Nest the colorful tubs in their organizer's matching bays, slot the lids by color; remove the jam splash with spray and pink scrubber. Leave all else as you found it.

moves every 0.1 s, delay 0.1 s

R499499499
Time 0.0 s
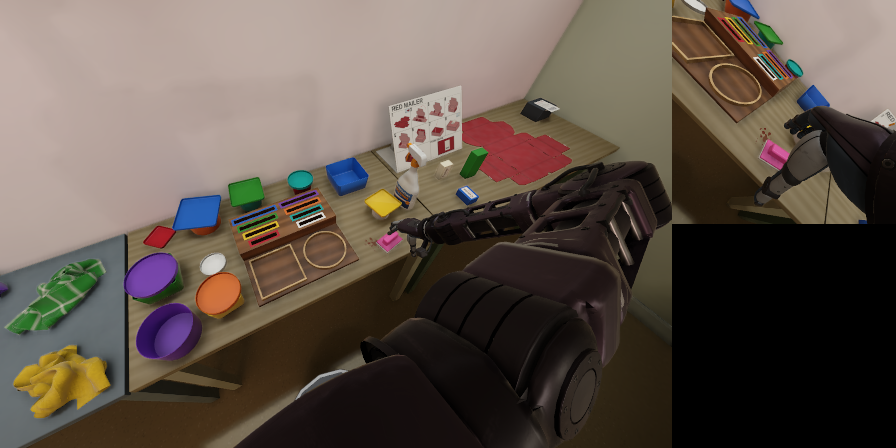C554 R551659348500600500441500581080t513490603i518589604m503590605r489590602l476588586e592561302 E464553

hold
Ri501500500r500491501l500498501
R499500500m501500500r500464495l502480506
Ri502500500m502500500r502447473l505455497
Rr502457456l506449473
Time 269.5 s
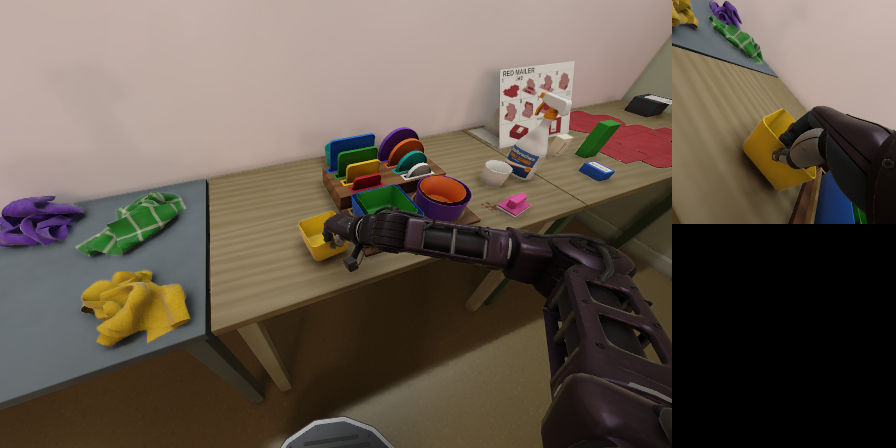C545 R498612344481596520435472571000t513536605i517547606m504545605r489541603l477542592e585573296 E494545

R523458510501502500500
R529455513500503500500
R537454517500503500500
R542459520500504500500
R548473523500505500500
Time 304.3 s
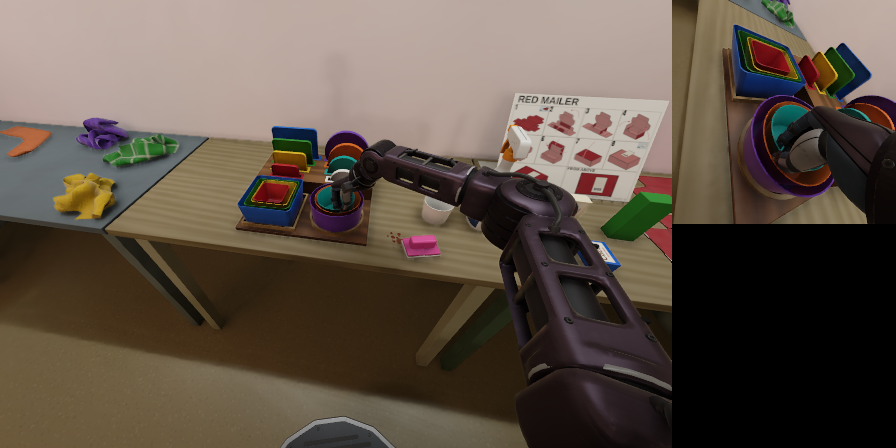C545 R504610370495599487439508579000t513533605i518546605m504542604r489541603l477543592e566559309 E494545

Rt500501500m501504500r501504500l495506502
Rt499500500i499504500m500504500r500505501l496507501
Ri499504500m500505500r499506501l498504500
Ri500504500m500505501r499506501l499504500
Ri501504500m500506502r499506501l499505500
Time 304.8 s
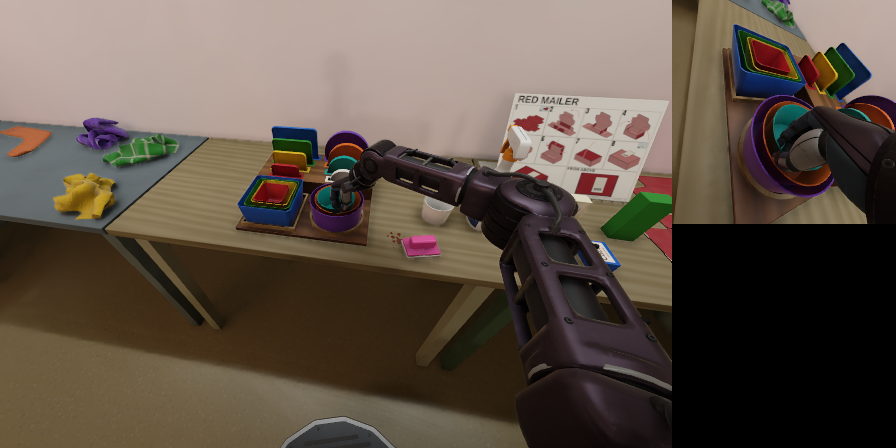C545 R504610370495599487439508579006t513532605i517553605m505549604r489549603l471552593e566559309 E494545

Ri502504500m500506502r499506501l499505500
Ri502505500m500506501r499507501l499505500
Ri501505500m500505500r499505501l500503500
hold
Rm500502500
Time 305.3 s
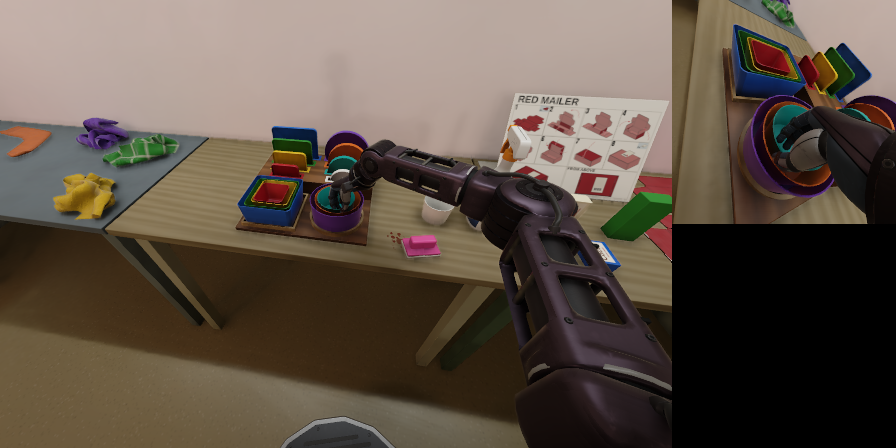C545 R504610370495599487439508579014t513532605i519559605m505558605r487558605l470559594e566559309 E494545

hold
R499493499t500493499i499492500m499494500r502495498l505497499e500495500
R499481499t500492499e500488501
R505472499t500492499r502496498l505498499e506484499
R516472499501501501500t500497500r501498499l503498499e515488495
R533479500503502501500t500500501r500499499e527493489
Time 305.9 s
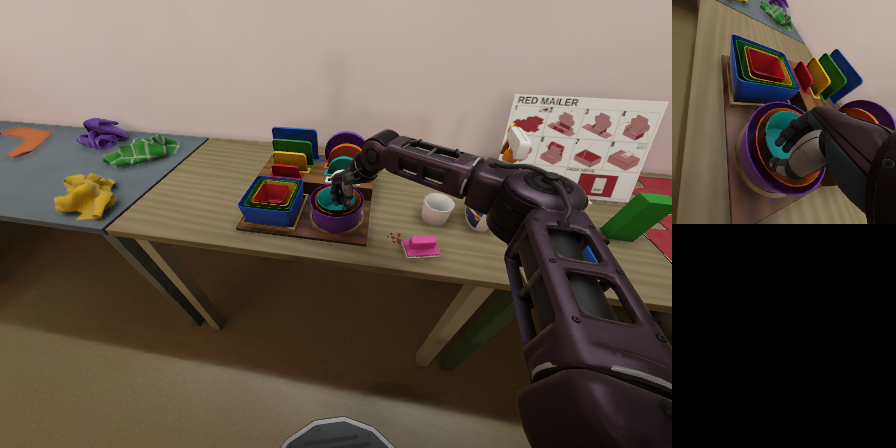C545 R505603370495599487439507579015t513525604i518553605m504553605r489554603l476556592e567555309 E494545

R550490501505503502500t500502501e538499481
R561498501507504502500e544501476
R565501501508505502500t500501500
R567500501508505501500
R567501501508505501500
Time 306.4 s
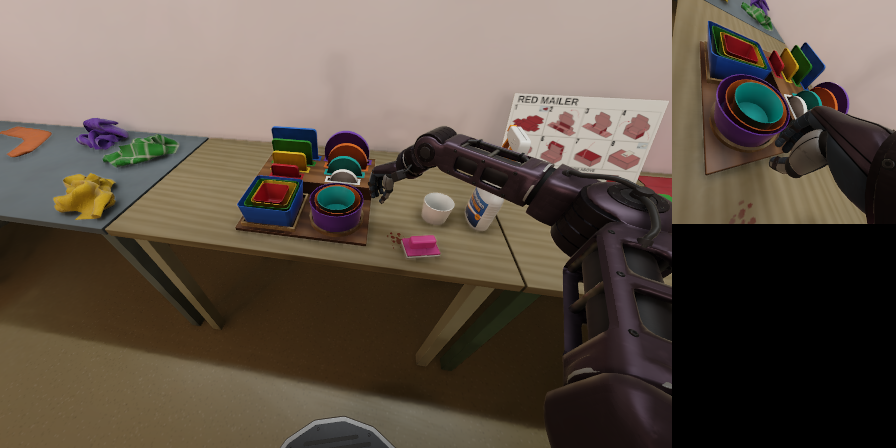C545 R531600372491600498445497583014t513526605i518552605m504553605r489553602l477555592e584554300 E494545

R566501501508505501500
R566501502508505500500
R563500501507505500500
R555500501506505500500e517501479
R544500501505504499500
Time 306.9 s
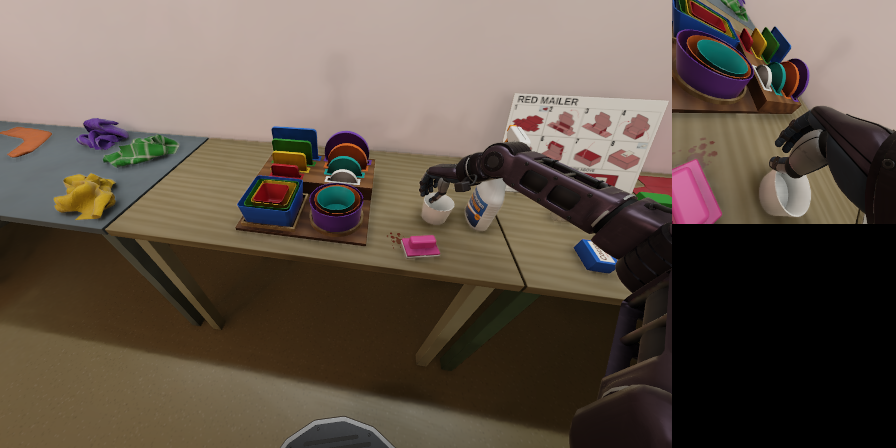C545 R563600373490599511452485586013t513526605i518552605m504553605r489553602l477555592e599558287 E494545

R532500500504503499500
R519500500503502499500
hold
R501499499
R499499499500500500500
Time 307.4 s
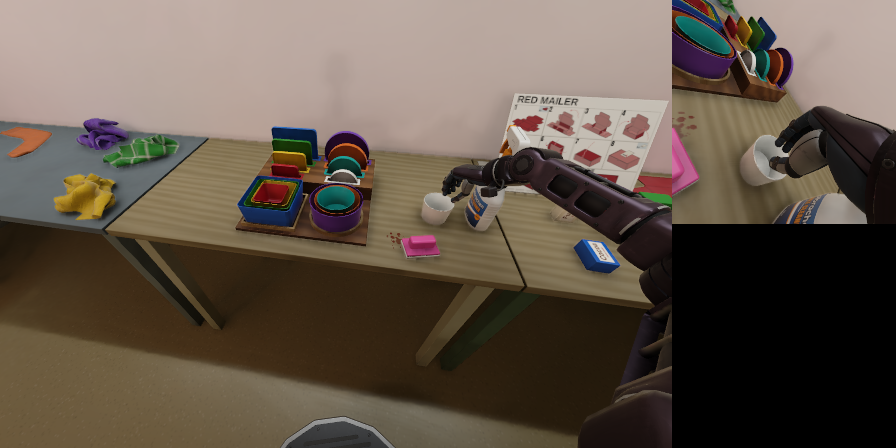C545 R576601374492598517455481587013t513526605i518552605m504553605r489553602l477555592e602558282 E494545

hold
hold
R498510500t500494500i500506500m500505500r500506500l500505500
R498522500m500506500l500506500
R499531502
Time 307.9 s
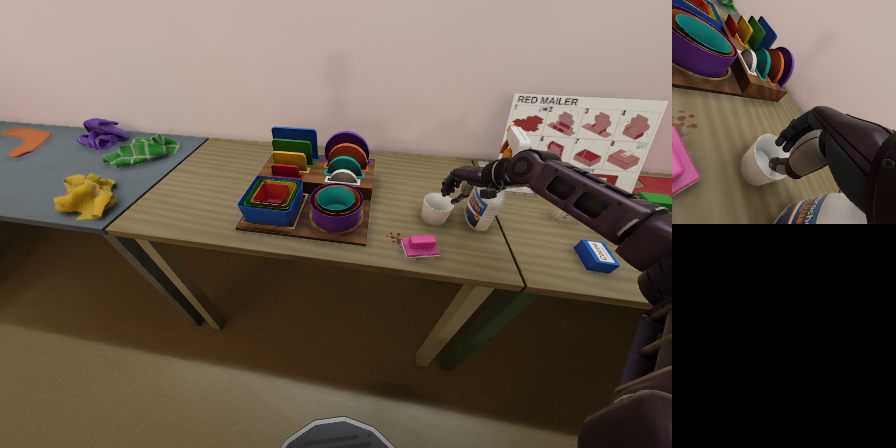C545 R576603374492598517455481587019t513524605i518555605m504555605r489556602l477557592e602559282 E494545

R499532503
R499528502
R499521501
R499512500
R499504500
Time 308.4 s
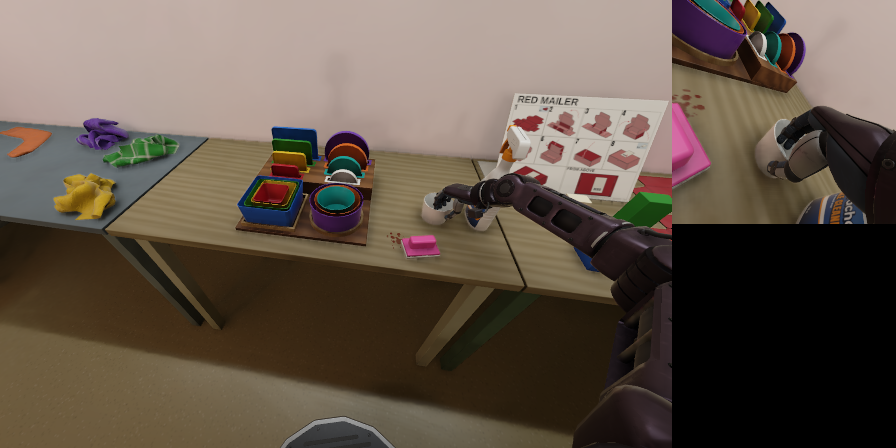C545 R575617375491598517455481587025t513520605i518558605m504559605r489559602l477561592e600565284 E494545

hold
hold
Rt500506500i500495500m500495500r500495500l499495500
hold
Rt500506500i500495500m500495500r500495500l500495500
Rt500505500i500495500m500495500r500495500l500494500
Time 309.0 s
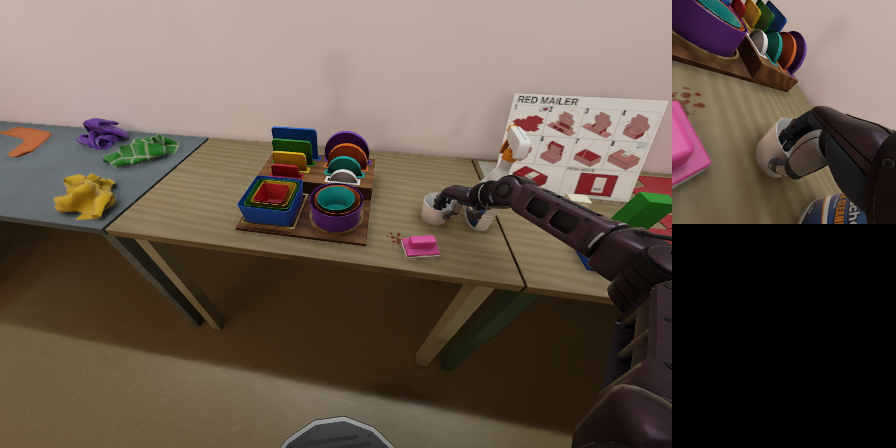C545 R575617376492598517455481587016t513525605i518554605m504554605r489554602l477556592e600565284 E494545

Rt500505500i500495500m500495500r500495500l500494500
Rt500505500i500495500m500495500r500495500l500494500
Rt500505500i499494500m500494500r500495500l500494500
Rt500501500i499494500m500495500r500495500l500494500
Ri500499499m500494499r500494500l500498500
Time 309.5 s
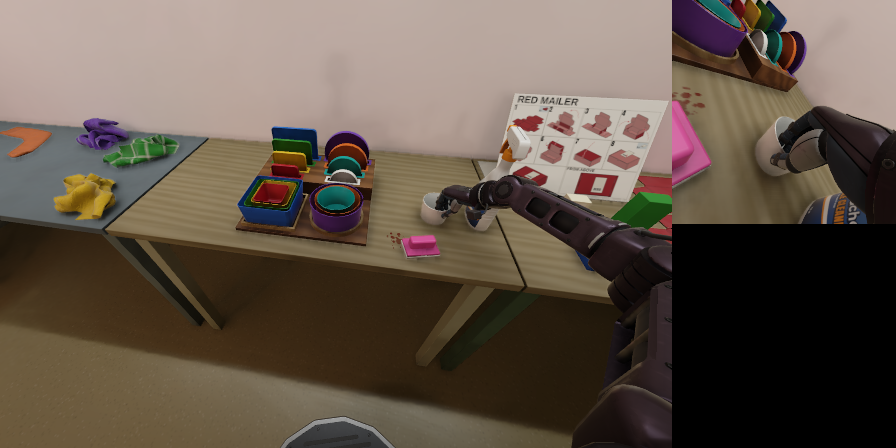C545 R575617376492598517455481587004t513530605i518548606m504547606r489547602l477548592e600565284 E494545

Rt500508497i500496498m500499499r500494500l501499500
Rt501516495i500494498m500499499l500499500
Rt502520492i499490496m500499498
Ri499489496r501497499l500498499
Rt500518493i499487495m500498499r501496498l500497499
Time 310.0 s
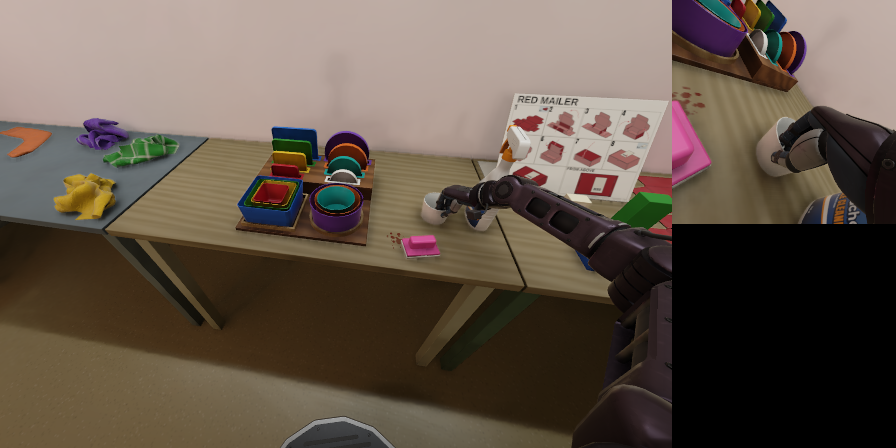C545 R575617376492598517455481587000t514533604i517548606m504543604r489542603l477546592e600565284 E494545

Rt500517493
Rl500499500
Rl501499500
R499497499
R498488499
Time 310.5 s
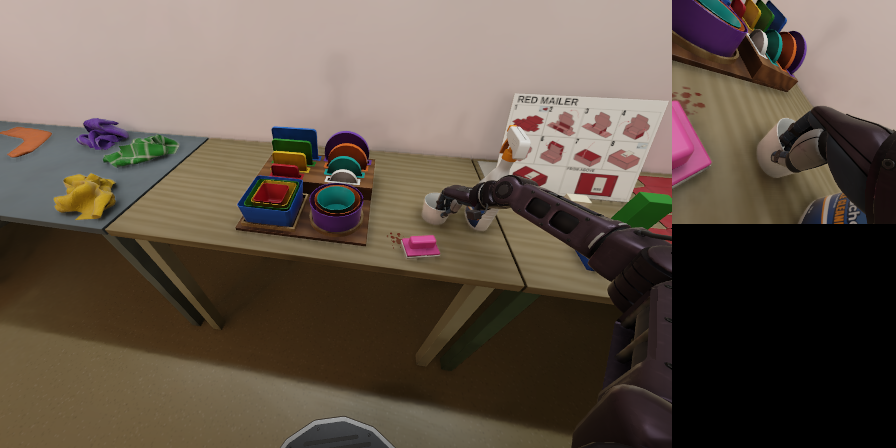C545 R575617376492598517455481587000t514533604i517548606m504542604r489540602l477545592e600565284 E494545

R495478499
R488470499500499500500
R479467498500498500500e501484501
R467464498500497500500e498482505
R457462497500497500500t499517493l499499499e496481507
